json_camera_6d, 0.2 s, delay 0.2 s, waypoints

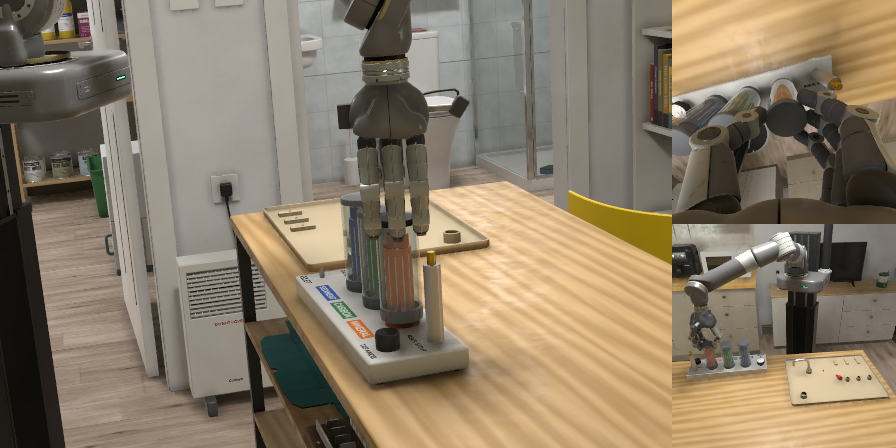R 78 -9 1453, 8 97 21, -3 21 -98, 49, tips 0 -34 176, 30 25 176, 0 38 179, -30 25 177. Base. Camera 534, -7 -97 -25
{"arm": {"position": [0.078, -0.009, 1.453], "rotation": [0.996, -0.073, -0.047, -0.031, 0.212, -0.977], "gripper": 0.049, "thumb": [0.000, -0.034, 0.176], "index": [0.030, 0.025, 0.176], "middle": [0.000, 0.038, 0.179], "ring": [-0.030, 0.025, 0.177]}, "base": [0.000, 0.000, 0.000]}

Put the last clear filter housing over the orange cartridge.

{"arm": {"position": [0.083, -0.007, 1.453], "rotation": [0.656, 0.132, -0.743, -0.753, 0.183, -0.632], "gripper": 0.035, "thumb": [0.000, -0.024, 0.173], "index": [0.030, 0.025, 0.177], "middle": [0.000, 0.021, 0.175], "ring": [-0.030, 0.026, 0.177]}, "base": [0.000, 0.000, 0.000]}
